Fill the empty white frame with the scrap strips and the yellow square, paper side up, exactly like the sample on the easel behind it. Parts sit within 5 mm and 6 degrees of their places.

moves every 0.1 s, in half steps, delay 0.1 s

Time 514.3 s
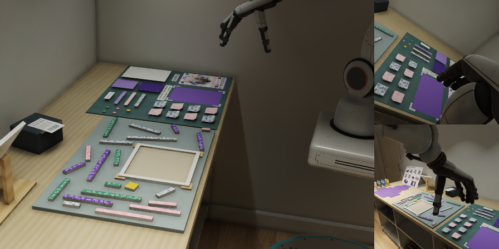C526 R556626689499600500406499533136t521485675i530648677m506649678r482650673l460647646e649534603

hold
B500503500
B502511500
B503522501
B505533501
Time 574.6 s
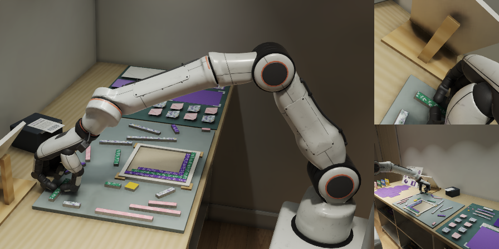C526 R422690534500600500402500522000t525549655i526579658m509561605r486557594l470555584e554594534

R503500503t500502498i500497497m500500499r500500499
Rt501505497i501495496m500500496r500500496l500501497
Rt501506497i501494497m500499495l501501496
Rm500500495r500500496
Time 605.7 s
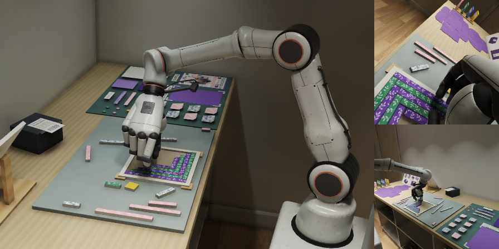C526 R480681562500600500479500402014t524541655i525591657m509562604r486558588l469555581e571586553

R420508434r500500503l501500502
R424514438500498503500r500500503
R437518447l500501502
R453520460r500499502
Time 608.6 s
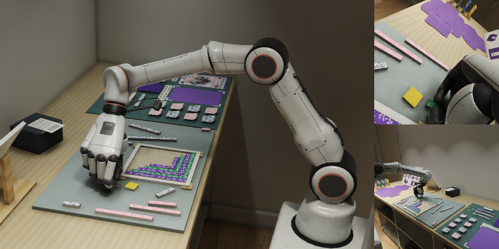C526 R457688543500600500480500402000t524549655i526579656m509562597r486557586l470557578e554596550

R520470517500524500500m500500496r499501496l500501497
R535474530500540500500m500501496r499501496l500501497
R546478539500552500500
R553482546501562501500m500502498r500502498l500501498
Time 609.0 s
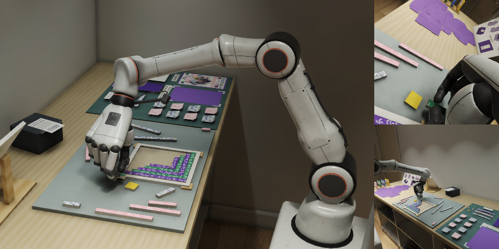C526 R461683547501600500463500407000t524549655i526579656m509562592r486558582l469558574e562590549

R555486547501564501500
R555492547501564501500
R556494548501566501500i501494498m500500499r499502499
R555498547501564501500
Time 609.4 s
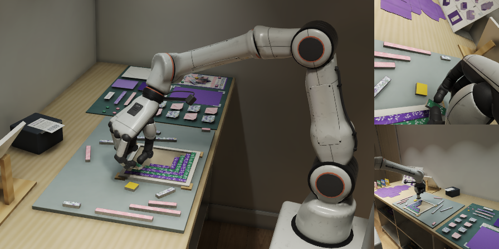C526 R472680557500600499424500435001t524549655i526579656m509564590r486560580l469559572e583581545

R555502547503564500500
R553506546503564500500
R555508547503564500500
R550510543504558499500
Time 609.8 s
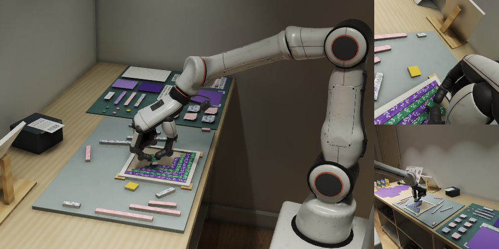C526 R483681568500600499402499479001t524549655i526579657m509564589r485561579l469560572e601578538

R542512537504550499500
R527514526504536499500
R519514518503522497500
R509510508503510497500
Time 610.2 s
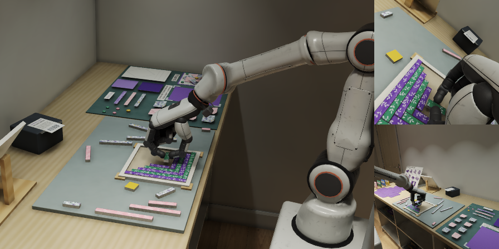C526 R492683576499600499401499517001t524549655i526579657m509564589r485561579l469560572e611578532

hold
hold
hold
R501500501500500500500
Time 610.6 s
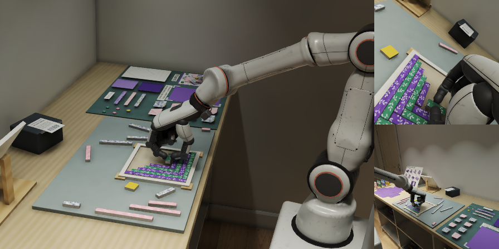C526 R494685577500600500402500521001t524549655i526579657m509564589r485561579l469560572e611578532

hold
R500504500500502500500
R499510499
R500512500500502500500
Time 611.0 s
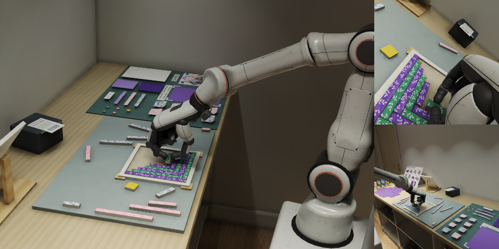C526 R494685577500600500402500522001t524549655i526579657m509564589r485561579l469560572e611578532

R501508501
R503506500
R506502497
R507500496
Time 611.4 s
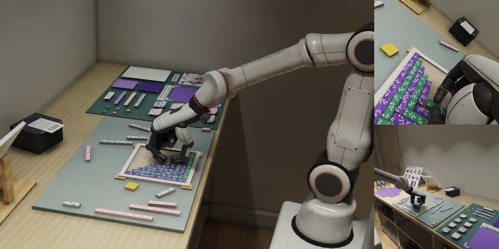C526 R494687577500600500403500523001t524549655i526579657m509564589r485561579l469560572e610578533

R504500496
hold
hold
hold
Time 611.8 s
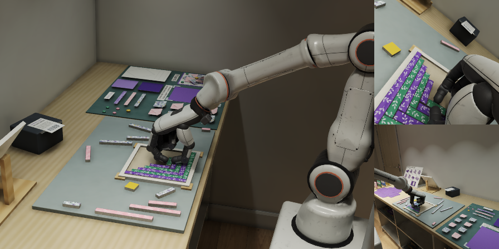C526 R494688576500600500403500523001t524549655i526579657m509564589r485561579l469560572e611578532

Rt501504498i501497498
Rt500501500i500499500
Rt500499500i500501500
R503498500t500498500i500502500
R503492500t500497500i500503500
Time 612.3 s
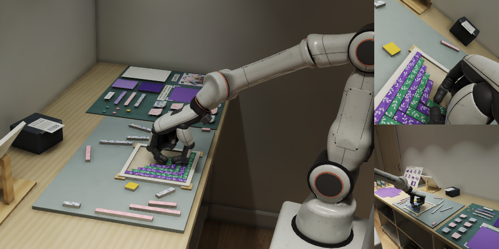C526 R494688576500600500403500523001t524549655i526579658m509564589r485561579l469560572e611578532

R500486500t500494500i499509500m500499506r500498505l501498504
R500482500t500489501i498513499m500499508l500498504
R500482497t499486502i498516499m500499508r500497510l501497508
R490478487500502500500t499490501m500500509l500499505
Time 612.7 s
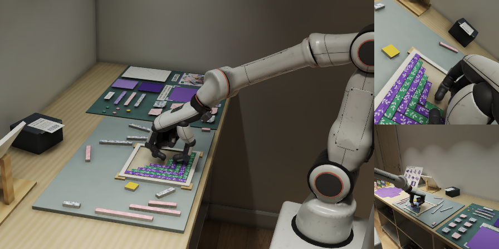C526 R494685576500600500403500523012t524542655i525588657m509563594r485559583l469558575e612578532

R478476471500504500500t499496500m500500508r500500505l501500504
R461484448500508500500t500500498m500500506r500500503l501500502
R446494429500510500500r500500503l501500502
R439504419500512500500m500499502l500500502
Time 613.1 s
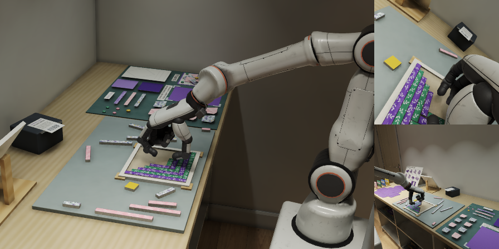C526 R490681570500600500403500526026t523533656i524599656m509562604r486558590l469557581e613578533

R438508418501512501500r500500502l500500502
R443514423500512503500
R451518433499510501500l501499501
R465520453499506501500l501499501
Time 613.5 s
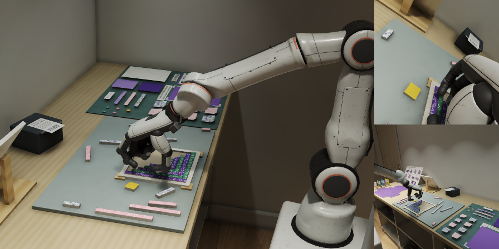C526 R476683552500600501406500534025t523534655i524599656m509561606r486558593l469556584e604578536

R477520469499504501500
R490512485
R499502496
hold
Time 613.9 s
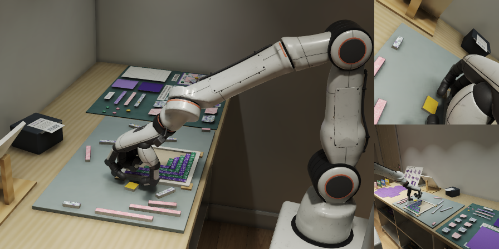C526 R471687544501600501407501538025t523534655i524599656m509561606r486558594l470555584e596578536

hold
hold
hold
R499502499t501506500i501495500
R499506496
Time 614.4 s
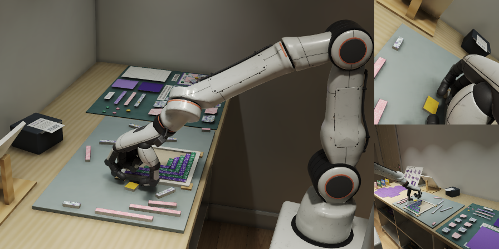C526 R471687544500600500407500538025t523534655i524599656m509561606r486558594l470555584e597578536

R499510496i500495500
R500510497t500503500i500495500
R500506500i500495500
R501502501t500502500i501495500
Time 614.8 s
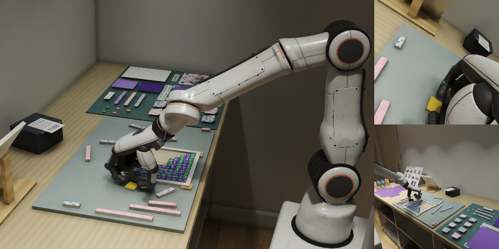C526 R470689543500600500407500538016t524540655i524593657m509561606r486558594l470555584e595579536

R503500503t500502500i501495500
Rt500503500i500495500
R503498503t500503500i500495500
Rt500500499i500499500
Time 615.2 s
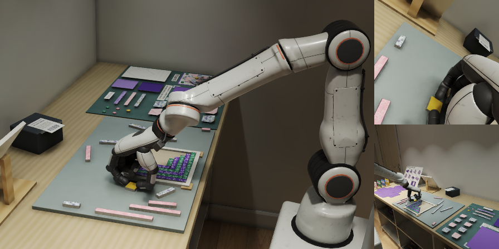C526 R470690543500600500407500538011t524542655i525587657m509561606r486558594l470555584e595579536

Rt500502498i500497498m500501498r500500499l501500499
Rt501504498i501495497m500500495r500500496l501501496
Rt501506498i501494497
R500496500m500500495r500500496l501501496
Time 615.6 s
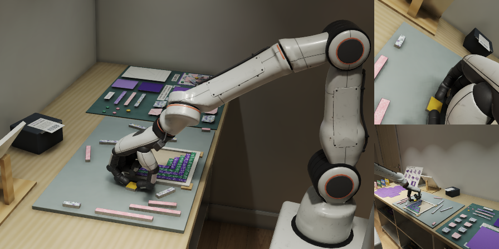C526 R470690543500600500407500538011t524542654i525586657m509562603r486557592l470556583e595579536

R500492500t500508498i501493498m500500495r500500496l501501497
R501484501r500501496l501501497
R503478503i501493497m500500496r500501496l500501497
R510472515499498501500t501507497m500500496r500501496l500501497
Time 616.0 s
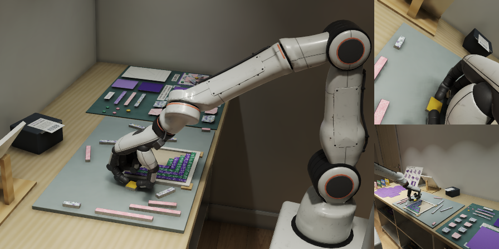C526 R470688543500600500407500538011t524542655i525586657m509562597r486558587l470557578e596579536

R519472532500496500500
R531476557500492500500m500500496r500501496l500501497
R541484576500488500500
R547492584500488500500m500501497r500501497l500501498
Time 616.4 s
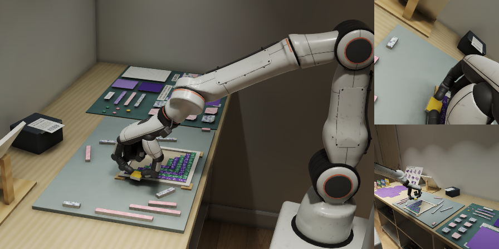C526 R474683550500600500406500534011t524542655i525586657m509562593r486559583l470558575e602578536

R548496585499488499500
R544504581499488499500m500502498r499502498
R538508570500490500500
R529514553501492499500
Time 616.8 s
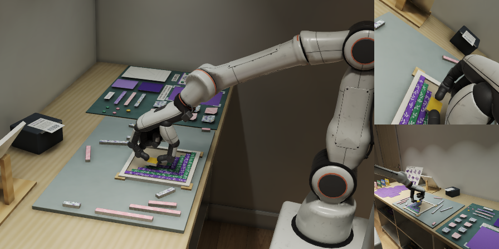C526 R483682569499600499403500526011t524542655i525586657m509563589r486560580l469559573e607578535

R519516535501494499500
R509512517
hold
hold
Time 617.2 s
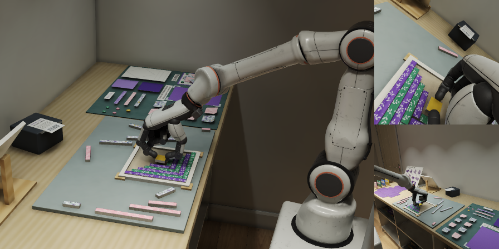C526 R488685577500600499402500522012t524542655i525586657m509564589r486561580l469559573e606578535

hold
R500502500501494501500
R500506500501490501500
R500510500
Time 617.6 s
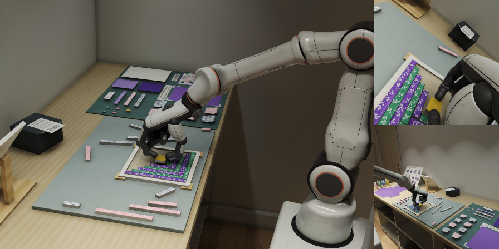C526 R488685577500600500402500520012t524542655i525586657m509564589r486561580l469559573e606578535

R500510500
R503508497
hold
R506500497
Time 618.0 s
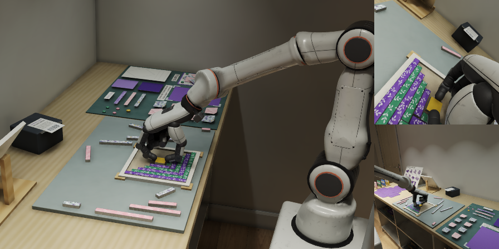C526 R488687577500600500402500517012t524542655i525586657m509564589r486561580l469559573e605578535

R507500496
R504500496
hold
hold
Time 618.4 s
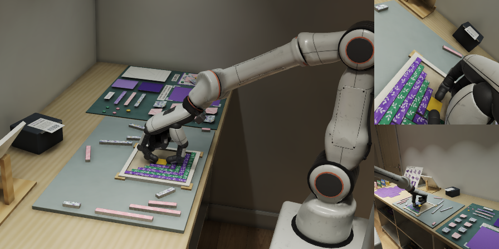C526 R489688576499600500402499517012t524542655i525586657m509564589r486561580l469559573e606578535

hold
Rt500505498i501495497
Rt500502499i500498499
Rt500499500i500501500
R501498501i500502500
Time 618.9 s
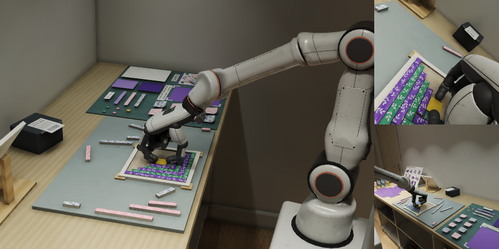C526 R488688576500600500402499517012t524542655i525586657m509564589r486561580l469559573e606578535

R501492501t500498500i500503500
R500486500t500496500i499507500m500499505r500499502l501498503
R501482499t500498500i499505500m500498510r500499505l501497504
R503480503t500500499m500497511r501496507l501497508
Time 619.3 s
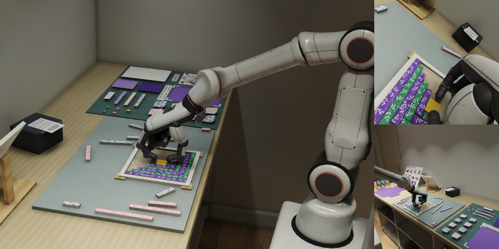C526 R488686576499600500402499518016t524540655i525590657m509564590r486560580l469559573e607578535

R510476515500510500500m499499510r500498509
R520476534499522499500t500501500m499500507r500500505l500500505
R535478556500536500500r499501505l500500502
R545484577501548499500t500501500r500500503l500500503
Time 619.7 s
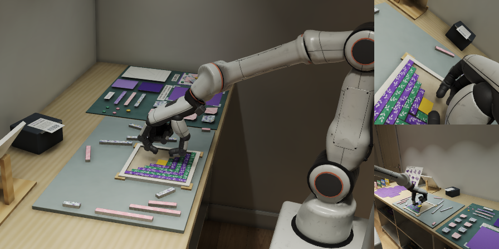C526 R490682579500600500403500525016t524539654i524593657m509561603r486557590l469556581e609578533

R553490587501556499500
R553496590501560499500r500499502l501500502
R555500592503562497500
R554502591503560497500r500500501
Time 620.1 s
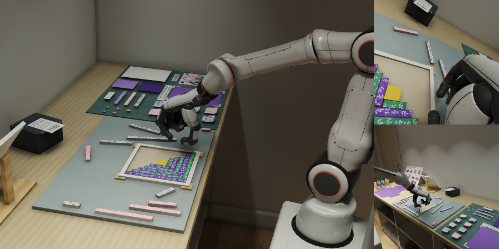C526 R501679597499600498421500561016t524540654i524593657m509561604r486557593l469556584e613579531

R554506591504558499500m500501501
R555510592506558497500
R554514591504560496500
R554516591504560496500
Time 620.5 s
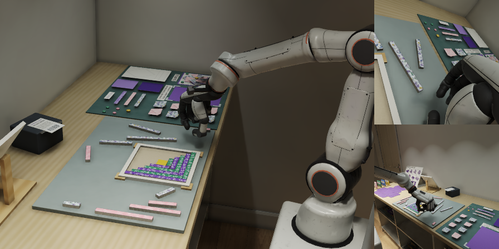C526 R512681616498600498454501589016t524540654i524593657m509562605r486557594l470556585e610578532

R550518581503554497500
R544520570503548497500
R531520552503534497500
R520518534503522497500
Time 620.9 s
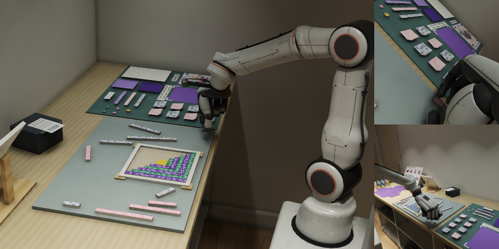C526 R523685634499600498493502600016t524540654i524593657m509562605r486557594l470556585e601578539

R510510515
R503504503504504499500
hold
R501500499501500499500
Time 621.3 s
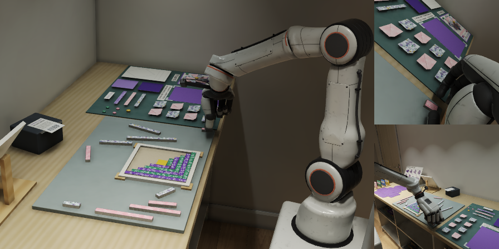C526 R525687639499600500503500600016t524540654i524593657m509562605r486557594l470556585e598579542

hold
hold
R497502500t500502500i501496499
R493506502t500504500i501494499
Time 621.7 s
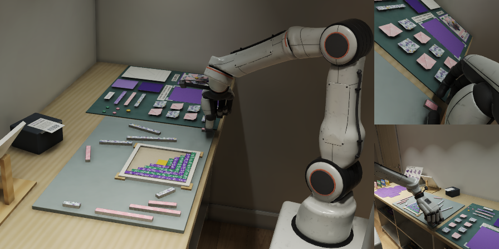C526 R525687639500600500504500600016t524540654i524593657m509562605r486557594l470556585e598579542

R493510502t500504500
R496510499t500503500i500495500
R500508497t500502500i500495500
R501504499t500502500i500495500
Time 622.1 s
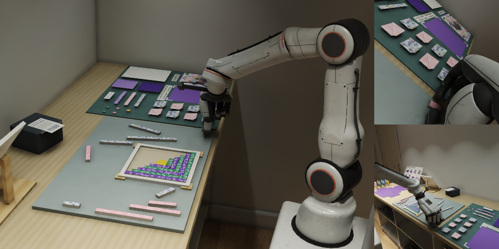C526 R524690639500600500503500600009t525545654i525587657m509562605r486557594l470556585e597579543

Rt500503500i501495500
R503498500t500503500i501495500
Rt500504500i501495500
Rt500504500i500495500
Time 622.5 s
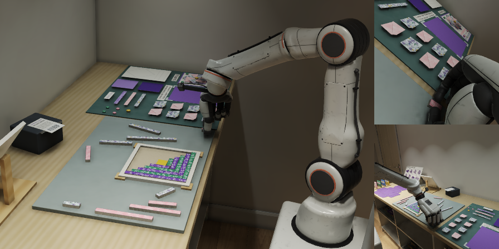C526 R524690639500600500503500600003t525548655i526581657m509562605r486557594l470556585e597579543

Rt500504500i500495500
Rt500499500i500499500
Rt500502499i500497498m500500499r500500499l500500499
R500498500t501504497i501495496m500500495r500500496l500500496
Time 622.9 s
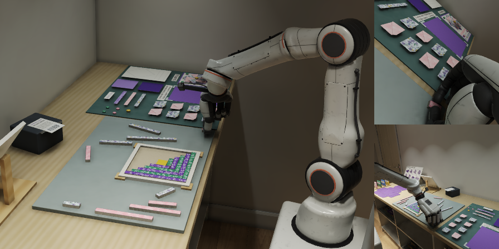C526 R524690639500600500503500600000t524549655i526579658m509562605r486557594l470556585e597579543

R500494500t501506497i501494496l501501496
R501484499i501495497m500500495r500500496l501501496
R499478496500498500500t500508497i501494498m500500496r500500496l501501497
R490472482500488500500m500500496r500500496l501501497
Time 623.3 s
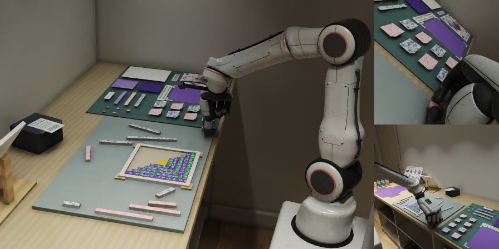C526 R524688639500600500503500600000t525549655i526579656m509562599r486557589l470557580e597579543

R475470462500476500500i501494497m500500496r500501496l500501497
R456472436500460500500t501507497m500500496r500501496l500501497
R440478415497444500500i501493496m500500496r500501496l500501497
R432482401497434500500m500500496r499501496l500501497
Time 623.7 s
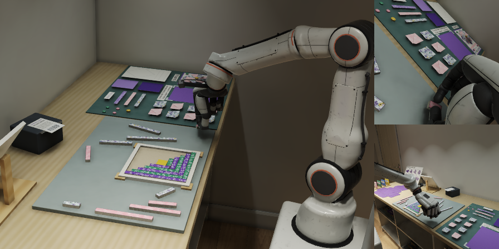C526 R519683631500600501486499599000t524549655i526579657m509562595r486558585l470558576e602578538

R429488398499432501500m500501496l500501497
R427494394497430503500r499502498
R429500395496432501500
R432504401496434501500
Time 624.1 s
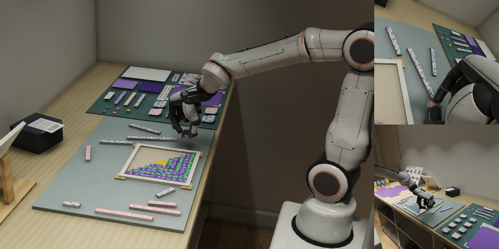C526 R502680606501600501435500576001t524549655i526579657m509563590r486559580l469559573e609578533

R430508402494434503500m500501499r500502499
R435510409496440504500
R443512418496446504500
R456516436494458503500
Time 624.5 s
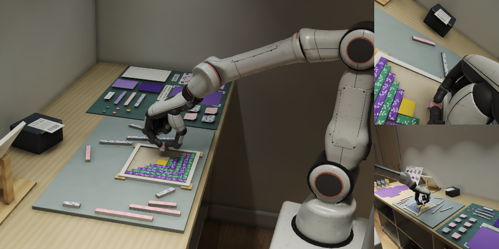C526 R489681588501600502410500543001t524549655i526579657m509564589r486561580l469559572e606578535

R469518457494472503500
R485514478497484503500
R494504492497494503500
hold
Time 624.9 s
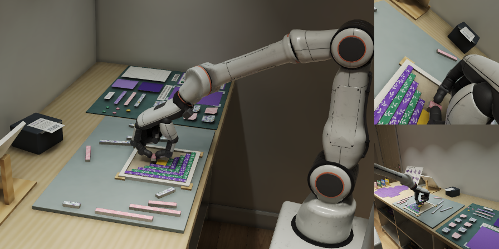C526 R482685578501600501402500521001t524549655i526579657m509564589r486561580l469559572e602578537

hold
R501506501499510501500
R501510501499518501500
R501510499500512500500
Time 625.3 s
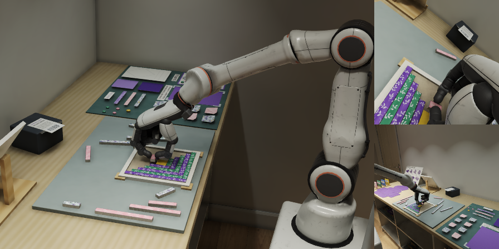C526 R482686578500600500403500526001t524549655i526579657m509564589r486561580l469559572e601578537

R503508500
R504506499
R504504499
R504500496
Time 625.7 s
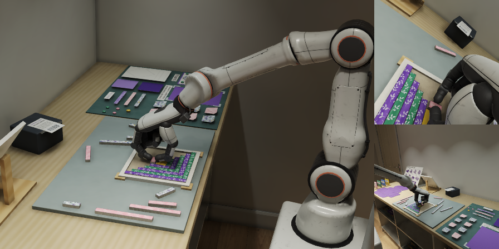C526 R482688577500600500404500529001t524549655i526579657m509564589r486561580l469559572e601578537

R504498496
hold
R503500500
hold
hold
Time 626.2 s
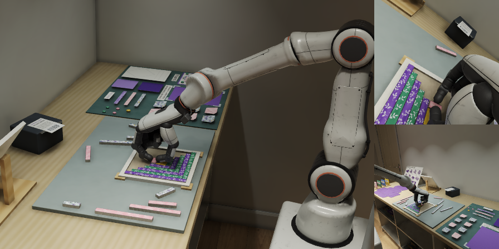C526 R483688577500600500404500529001t524549655i526579657m509564589r486561580l469559572e602578537

Rt501505498i501495497
R500500500t500502499i500498499
Rt500499500i500501500
R501498501t500498500i500502500
R503492500t500497500i500503500
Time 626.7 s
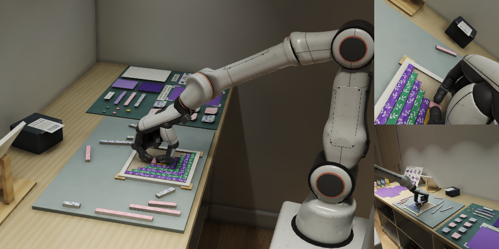C526 R483688577500600500404500529001t524549655i526579657m509564589r486561580l469559572e602578537

R503486500t500495500i499508500m500499505r500499502l500499502
R500482500t500492500i498511499m500499508r500500505l500499505
R499478499500502500500t500495499i499509499m500499508r500498505l500498505
R488476486500510500500t500498500m500500509r500497509l501497508
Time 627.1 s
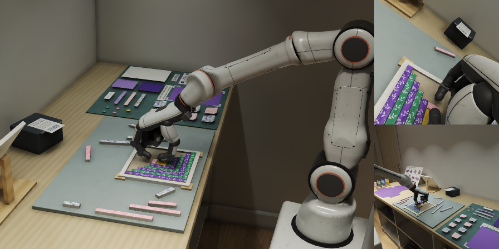C526 R483686577500600500404500529010t524544655i525587657m509563593r486560582l469559575e603578536

R478474474500520500500i500501500m500499508
R471482464500526500500m500499507r500501505l501499505
R468488461500528500500m500500503r500500503
R467492460500528500500m500500502r500500503l501500502
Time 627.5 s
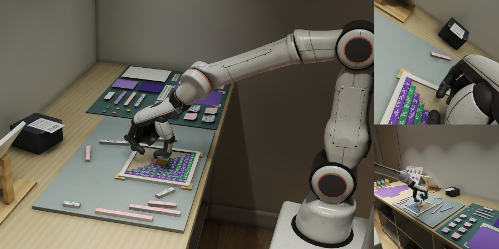C526 R479681572500600500409500541014t524541655i525592656m509562604r486558591l469556582e603578536

R462492458500530500500r500499502
R455494448500536500500r500499501
R448494439501544501500
R441498429501550501500
